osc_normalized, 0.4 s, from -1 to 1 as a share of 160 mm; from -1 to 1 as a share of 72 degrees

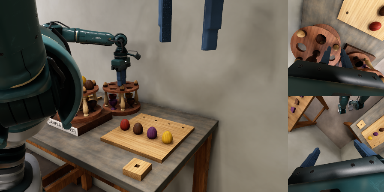R 298 -291 456, 0 0 -100, 0 100 0, 110. L 460 449 173, -1 0 -100, -77 -64 0, 31. Base. Camera 67 -613 492, 41 85 -33, 90 -44 -1

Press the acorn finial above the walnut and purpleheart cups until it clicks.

[0.000, 0.000, 0.000, 0.000, 0.000, 0.000, -1.00, 0.000, -0.001, -0.144, 0.000, 0.000, 0.000, 0.44, 0.000, 0.000, 0.000]
